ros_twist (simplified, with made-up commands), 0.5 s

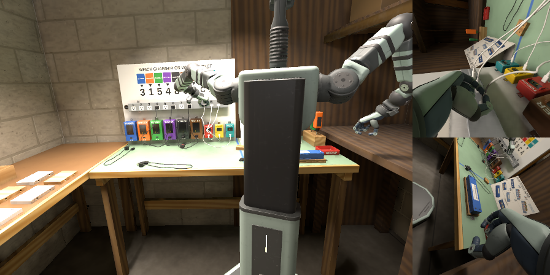R 334 -378 173, 0 0 -100, 42 91 0, 14, tips 14 21 90, 14 58 91, 5 37 62, -9 33 55. L 559 526 284, 60 16 -79, -34 94 -7, 1, tips 17 -27 91, 16 -45 92, 6 -37 53, -8 -36 46. Base. Camera -820 -65 447, 89 38 -25, 38 -92 -5

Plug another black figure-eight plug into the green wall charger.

right_twist: {linear: {x: -0.003, y: -0.001, z: 0.000}, angular: {x: 0.00, y: 0.00, z: 0.00}}
right_gripper: {position: 0.014}
right_thumb: {thumb_x: 0.000, thumb_y: 0.000, thumb_z: 0.000}
right_index: {index_x: 0.000, index_y: 0.000, index_z: 0.000}
right_middle: {middle_x: 0.000, middle_y: 0.000, middle_z: 0.000}
right_ring: {ring_x: 0.000, ring_y: 0.000, ring_z: 0.000}
left_twist: {linear: {x: -0.079, y: 0.025, z: 0.058}, angular: {x: 0.00, y: 0.00, z: 0.00}}
left_gripper: {position: 0.015}
left_thumb: {thumb_x: -0.005, thumb_y: 0.019, thumb_z: 0.000}
left_index: {index_x: -0.003, index_y: -0.026, index_z: 0.000}
left_middle: {middle_x: 0.000, middle_y: 0.000, middle_z: 0.010}
left_ring: {ring_x: 0.000, ring_y: 0.002, ring_z: 0.010}
cmd_vel: {linear: {x: 0.000, y: 0.000}, angular: {z: 0.000}}
